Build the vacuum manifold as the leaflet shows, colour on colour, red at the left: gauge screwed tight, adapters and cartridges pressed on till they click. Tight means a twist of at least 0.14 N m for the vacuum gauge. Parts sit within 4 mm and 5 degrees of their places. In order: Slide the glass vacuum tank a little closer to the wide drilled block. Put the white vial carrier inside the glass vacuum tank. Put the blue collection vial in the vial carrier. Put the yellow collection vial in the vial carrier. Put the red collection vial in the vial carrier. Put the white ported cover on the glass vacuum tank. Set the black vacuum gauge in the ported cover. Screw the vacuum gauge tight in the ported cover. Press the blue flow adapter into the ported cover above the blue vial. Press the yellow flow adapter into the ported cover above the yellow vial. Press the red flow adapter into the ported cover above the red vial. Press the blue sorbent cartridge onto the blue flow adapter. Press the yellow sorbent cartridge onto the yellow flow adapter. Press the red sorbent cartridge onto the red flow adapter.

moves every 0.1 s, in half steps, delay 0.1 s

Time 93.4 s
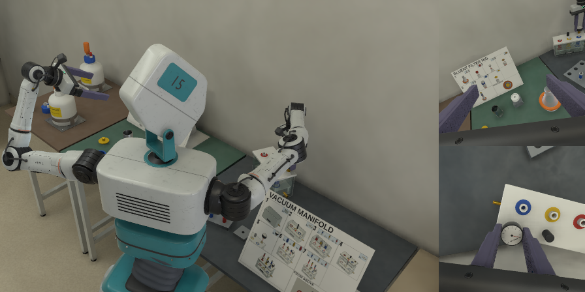C536 R574811654499600500462500592038e561735580 L388723659564551557556520419128e328755587

R501500498498612499500
R501500498498612499500
R501500498498612499500
R500500497498610499500
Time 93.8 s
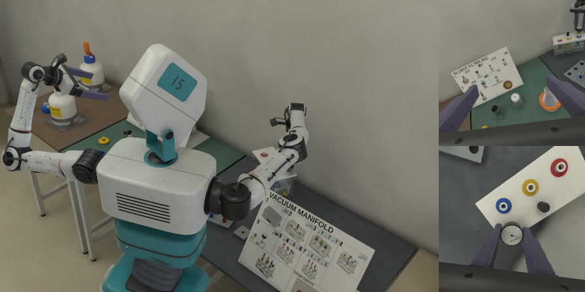C536 R574811654500600500544500590038e562735580 L388724659564551557556520419128e328755587

R498500499497610500500
R498500499499612502500e493490505
R498500499500604500500
R498500499500564500500
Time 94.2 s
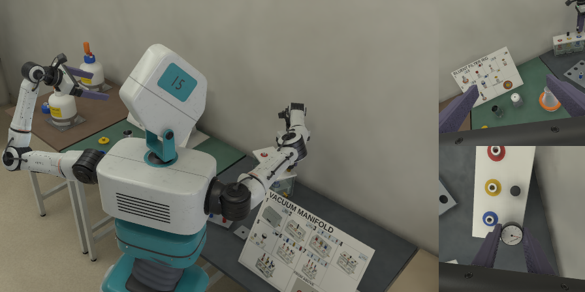C536 R574811654500600500596500528038e561734580 L388724659564551557556520419128e328755587

R498498499499522502500
hold
hold
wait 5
R498498499500496500515
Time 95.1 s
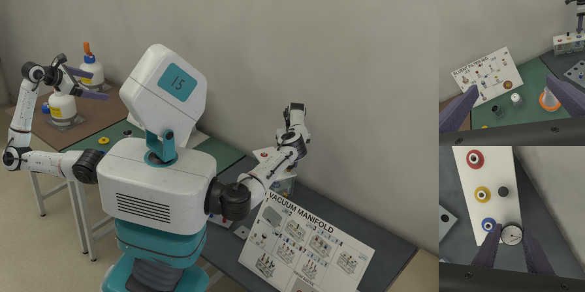C536 R574811654500600500599500510038e561733581 L388723659564551557556520419128e328755587

R498498499500486500508
R500496497499450502500
R500496497499412502500
R500498500500396500500
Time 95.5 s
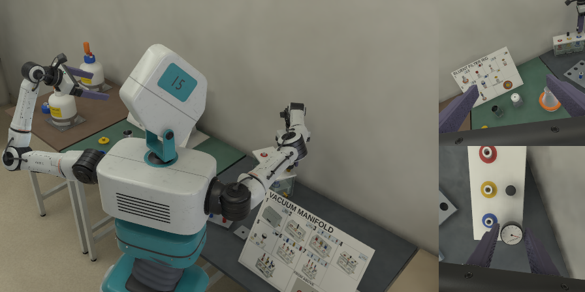C536 R574810653500600500593501536051e561733580 L388723659564551557556520419128e328755587

R500502500500394500500
R500502500500394500500
R500502500500394500500
R500500500500394500500
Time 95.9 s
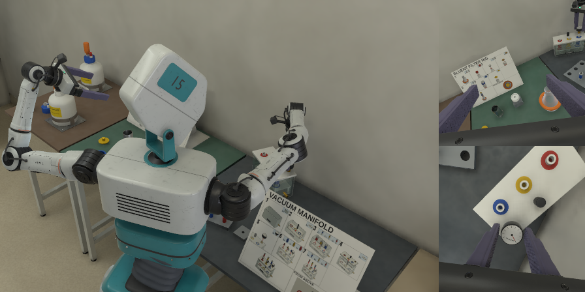C536 R574810654500600500539500592046e561734580 L388724659564551557556520419128e328755587

R501500498499392502500
R500500500499392502500
R500500500500400500484
R498500499502434501500
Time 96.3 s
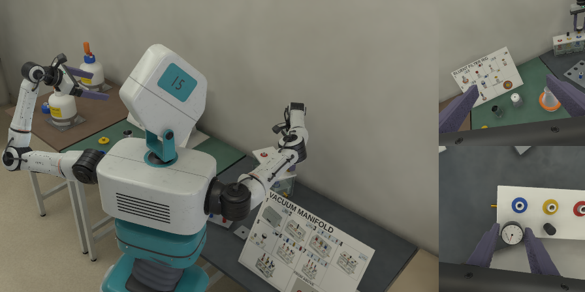C536 R574810654500600499461500592046e561735580 L388724659564551557556520419128e328755587

R500500497500478500500
R500500497500538500500
R501500498500586500500
R501502498500608500500
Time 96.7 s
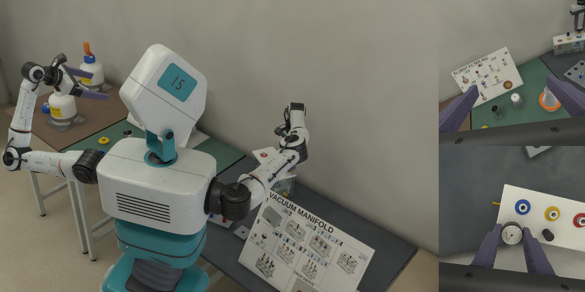C536 R574810653499600500462500593038e562735579 L388724659564551557556520419128e328755587

R501502498498614499490e494488501
R500502497498614499500
R500502497500612500500
R500502497499612502500
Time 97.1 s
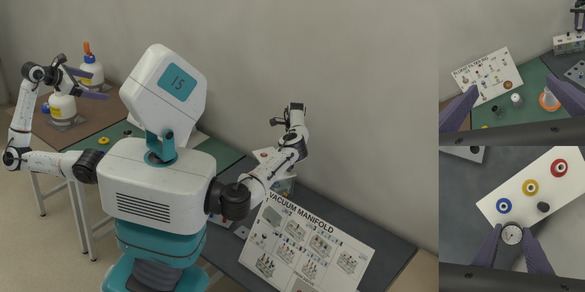C536 R574810654500600500543500590038e562733580 L388724659564551557556520419128e328755587

R500502497497612500500
R500502497498612499500
R501502496499604502514
R501500496499562502508
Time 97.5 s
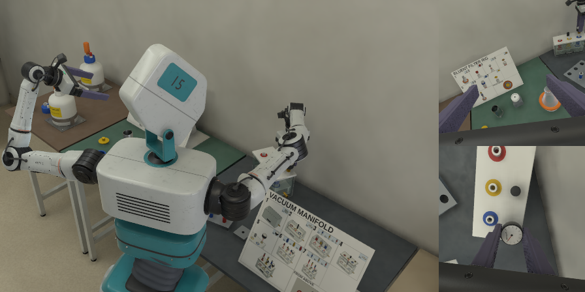C536 R574810654500600500596500529038e562733580 L388724659564551557556520419128e328755587

R500500497498510499500
R498500499500454500500
R498500499500414500500
R500500500500396500500
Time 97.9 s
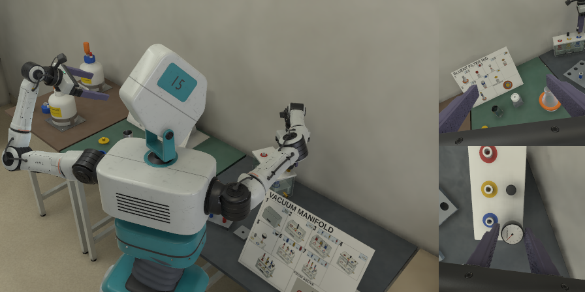C536 R574811653500600500593500536046e562733580 L388724659564551557556520419128e328755587

R500500500500392500500
R500500500500392500500
R500500500500394500500
R500502500499394502500
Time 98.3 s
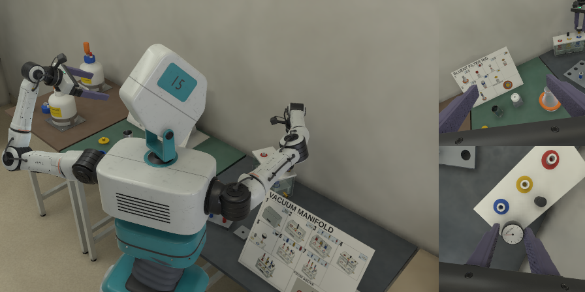C536 R574810653500600500539500592046e562734579 L388723659564551557556520419128e328755587

R500502500500394500500
R499500502500394500500
R500498500500400500484
R500500500500432500500
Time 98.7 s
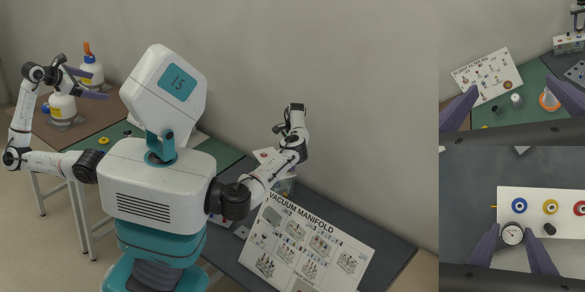C536 R574811653500600500462500592046e562735579 L388723659564551557556520419128e328755587

R500500500500478500500
R500500500500538500500e497492503
R501500498500586500500
R501500498500608500500
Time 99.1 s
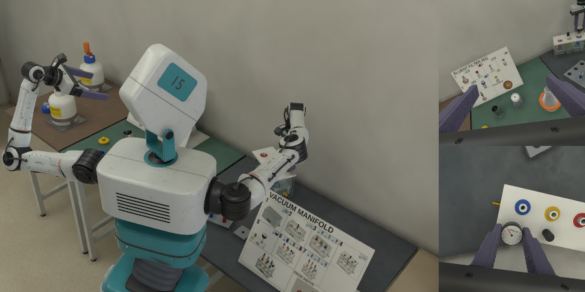C536 R574811653500600500462500593038e562735580 L388723659564551557556520419128e328755587

R501500498500612500500
R501500498500612500500
R501500498498612499500
R501500498498612499500
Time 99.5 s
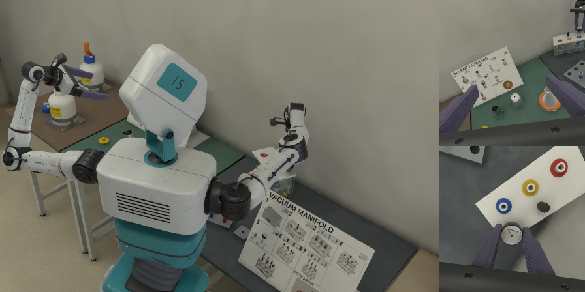C536 R574811654500600500543500590038e562734580 L388724659564551557556520419128e328755587

R501500496500612500500
R501500496500610500500
R501500496497602500514
R501500496497560500508
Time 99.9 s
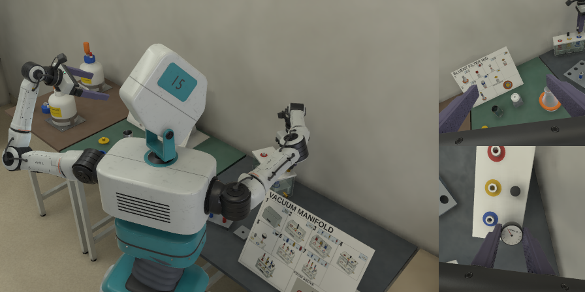C536 R574811654500600500596500529038e562734579 L388724659564551557556520419128e328755587

R500500497500508500500
R501500496500454500500e500494503
R500500497499412502500
R497498500500396500500
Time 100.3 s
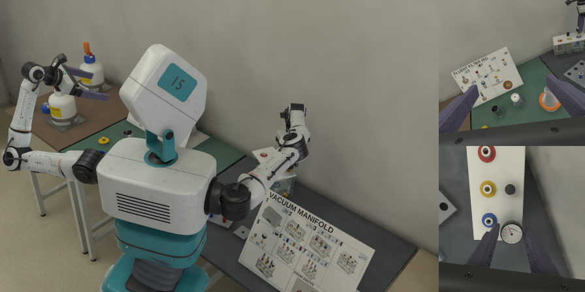C536 R574811653500600500594500535046e562733580 L388723659564551557556520419128e328755587

R498500499500394500500
R503500500500392500500
R500502500500392500500
R499500502500394500500
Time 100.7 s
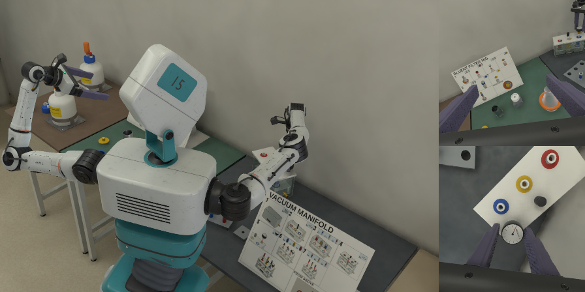C536 R574811653500600500539500592046e562734580 L388723659564551557556520419128e328755587

R500500500500394500500
R500500500500394500500
R501500498500400500484
R500500500500432500500
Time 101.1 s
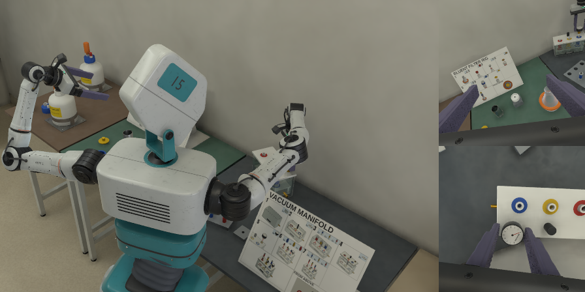C536 R574811653500600500462500592046e562735580 L388723659564551557556520419128e328755587

R500500500500478500500
R500500500500538500500
R501500498498586499500
R501500498500608500500
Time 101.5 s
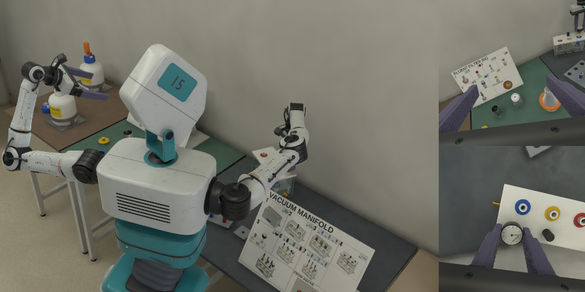C536 R574811653500600500462500593038e562735580 L388724659564551557556520419128e328755587

R501500498500612500500e499490502
R501500498500612500500
R501500498500612500500
R500500497497610500500
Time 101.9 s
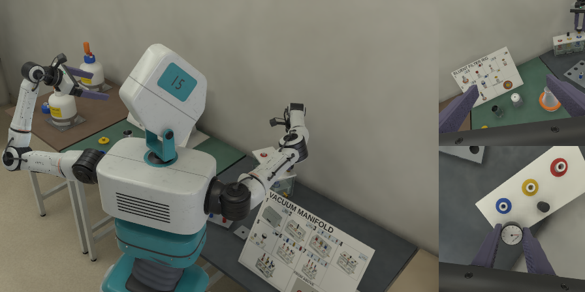C536 R574811654500600500544500590038e562734580 L388724659564551557556520419128e328755587

R500500497498610499500
R500500497500612500500
R500500497499604502500
R500500497497564500500
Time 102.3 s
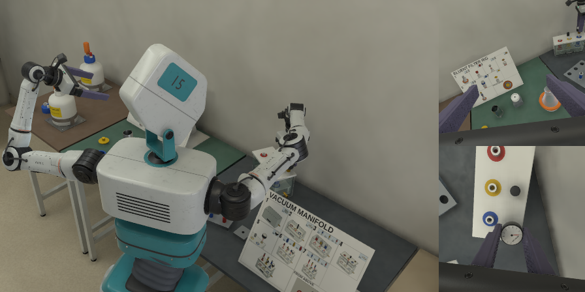C536 R574811654500600500596500529038e562733580 L388724659564551557556520419128e328755587

R500500497499524502500
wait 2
R500500497499498502514
R500500497499498502508
hold
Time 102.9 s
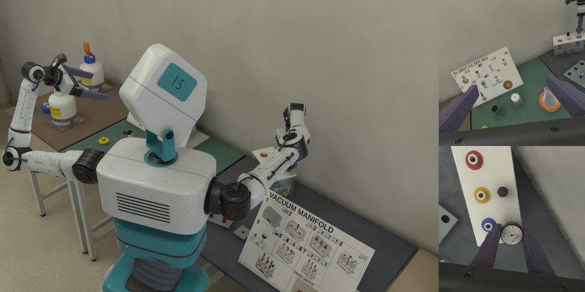C536 R574811654500600500600500510038e562733580 L388724659564551557556520419128e328755587

hold
R500500500500492500500
R500500500500454500500
R500500500500414500500
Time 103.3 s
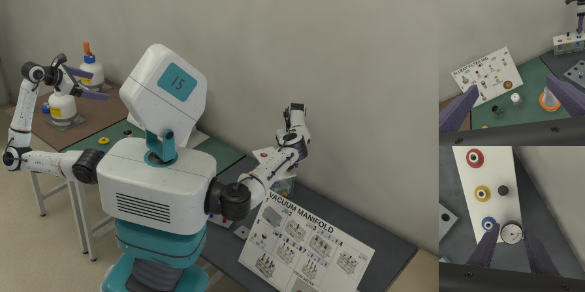C536 R574811653499600500599501512046e562734580 L388723659564551557556520419128e328755587

R500500500500396500500
R500500500500392500500
R500500500500390500500
R498500499500390500500
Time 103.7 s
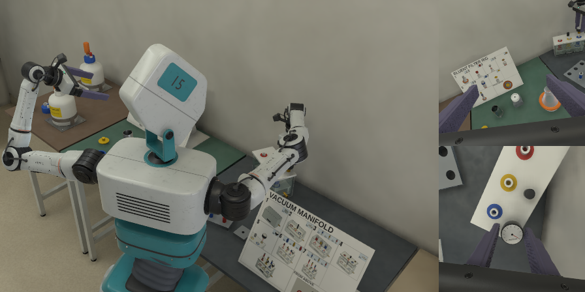C536 R574811653500600500567500574046e562734580 L388723659564551557556520419128e328755587

R500500500500390500500e498494499
R500500500499392502500
R499498502500392500500
R500500500500390500500
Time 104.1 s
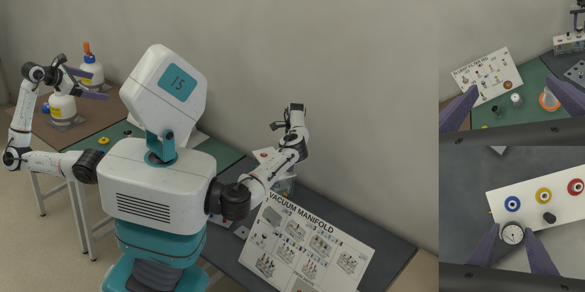C536 R574811653500600500491500600046e562734580 L388723659564551557556520419128e328755587

R500500500502390501500
R500500500500398500484
R500500500500436500500
R498500499500486500500
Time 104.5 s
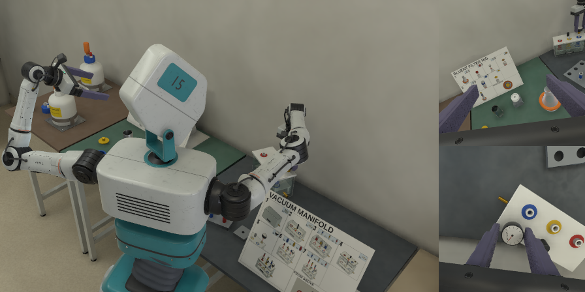C536 R574811653500600500422500562046e563735579 L388723659564551557556520419128e328755587

R500500497500544500500
R500500500500586500500
R501500498498604499500
R501500498498608499500
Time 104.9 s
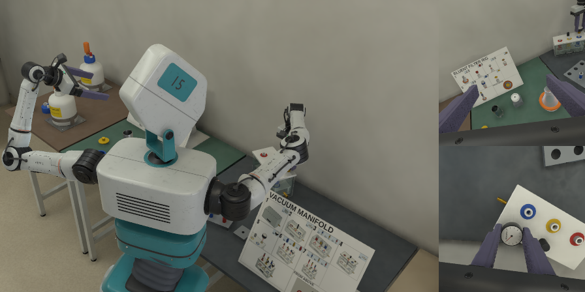C536 R574811653500600500438500579038e563735579 L388723659564551557556520419128e328755587

R503500497500610500500
R503500497499610502490
R503500497497610500500
R501500496498610499500e497490503
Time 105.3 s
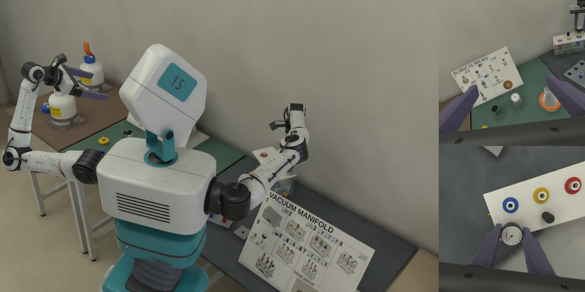C536 R574811654499600500515500599038e563735579 L388724659564551557556520419128e328755587

R502500494498608499500
R502500494497604500500
R502500494497588500500
R501500493497568500500
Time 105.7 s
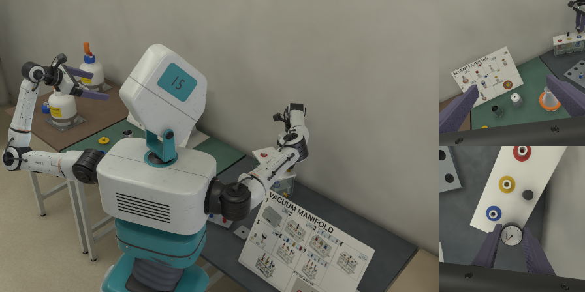C536 R574811654500600501582500558038e562733580 L388724659564551557556520419128e328755587

R501500493497558500500
R501500493497554500500
R499500494497536500500
hold
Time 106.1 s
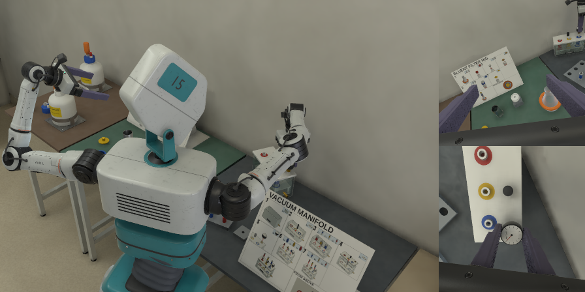C536 R574811653500600500599500517039e562733580 L388724659564551557556520419128e328755587

hold
R498500499500506500514
hold
hold
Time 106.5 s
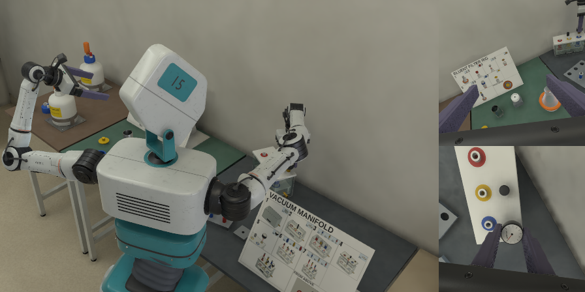C536 R574811653500600500599500512038e562733580 L388723659564551557556520419128e328755587

R498500499499504502500
hold
hold
R500496500
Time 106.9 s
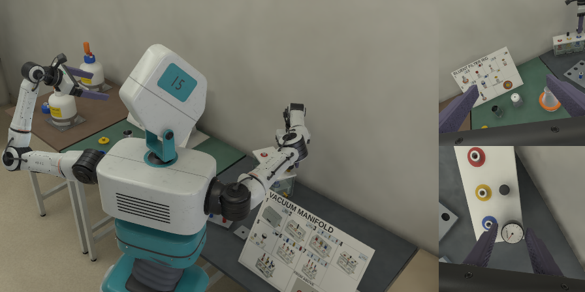C536 R574811653499600499599501511052e562733580 L388723659564551557556520419128e328755587

R500476500
R500452500503500500488
R490438497506502499500
R477442487508504499500
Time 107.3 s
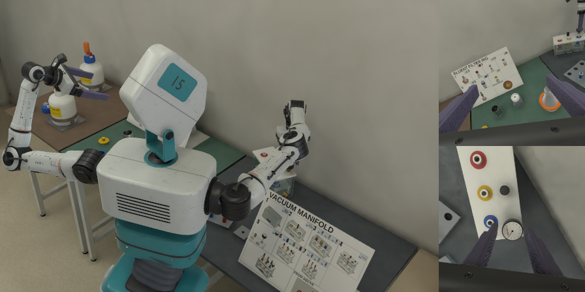C536 R574806653500600500599500510052e562731579 L388724659564551557556520419128e328755587

R456476475511506499500e543456447
R436514464513506500500
R423534455513506500500
R415536452514506501500
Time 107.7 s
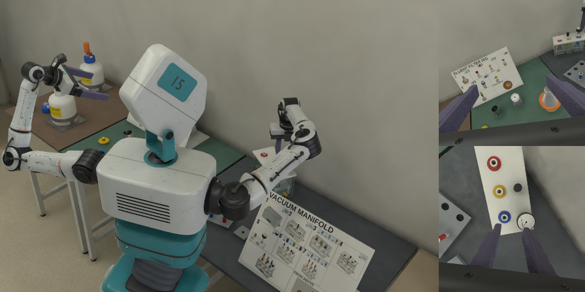C536 R565800648501600509600498506040e571722568 L388723659564551557556520419128e328755587

R413536452514506501500
R414536451514506501500
R414536451514506501500
R414536451514508501500
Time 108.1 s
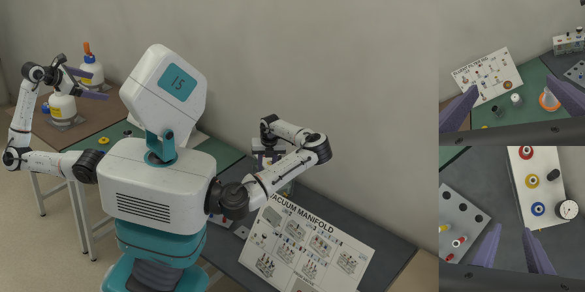C536 R547808638503598520600497501040e577720560 L388723659564551557556520419128e328755587

R414536451514508501500e495496506
R415538449514508501500e489500517
R414536451514508501500
R414536451514510501500
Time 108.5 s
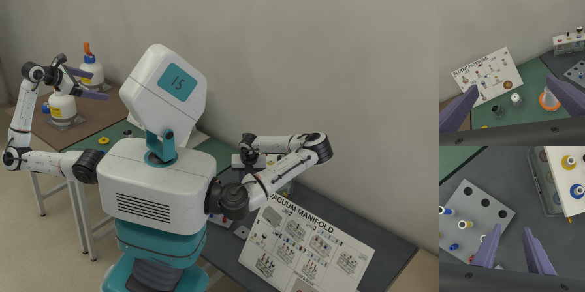C536 R528816627504595531600497495040e576719561 L388723659564551557556520419128e328755587

R417536450516510500500
R418536452516508500500
R417536453516508500500e446554570
R418534455514508501500e432558571
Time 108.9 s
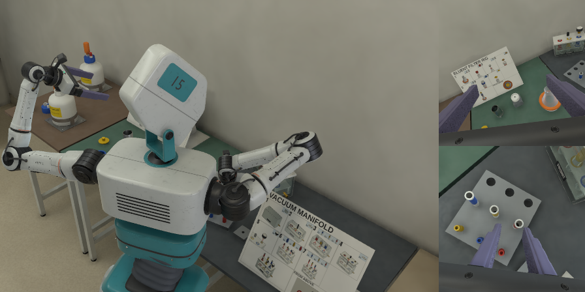C536 R510824616507591541599498489040e569727572 L388723659564551557556520419128e328755587

R429528461513508503500e434558560
R446522469510506500500e444550547
R470514480506504499500
hold
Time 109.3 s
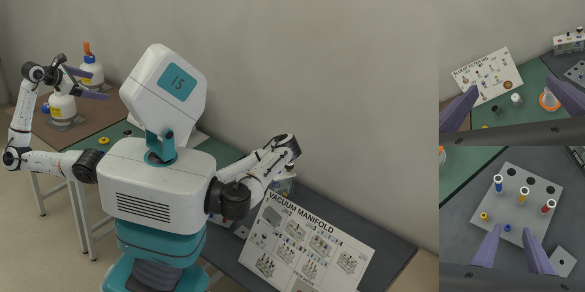C536 R495830608509586550599500483040e555739585 L388723659564551557556520419128e328755587

R498500499
hold
hold
hold
R502500501
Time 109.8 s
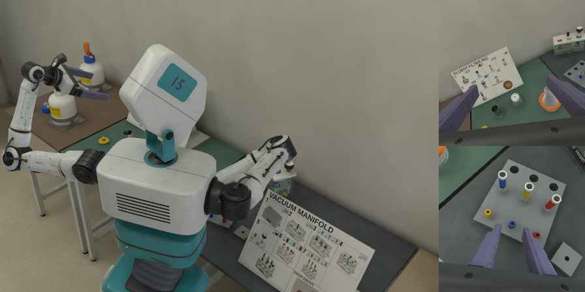C536 R493831607509586550598500482040e553741586 L388723659564551557556520419128e328755587

R502502501
hold
hold
R502518510
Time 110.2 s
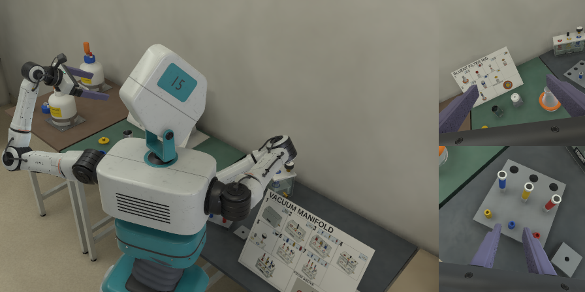C536 R493831607509586550598500482040e554741586 L388723659564551557556520419128e328755587

R504534521
R505540525502498501500e501514498
R505538522
R505532519
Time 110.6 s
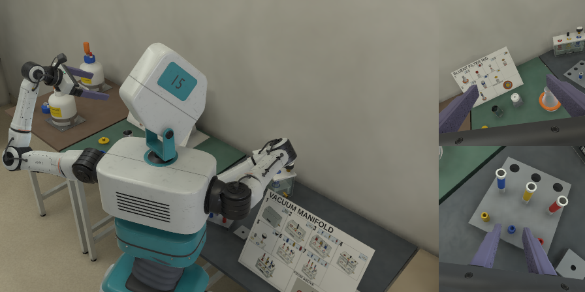C536 R494838611509586551599500483040e554743586 L388723659564551557556520419128e328755587

R503526515
R501512508
hold
R500500500
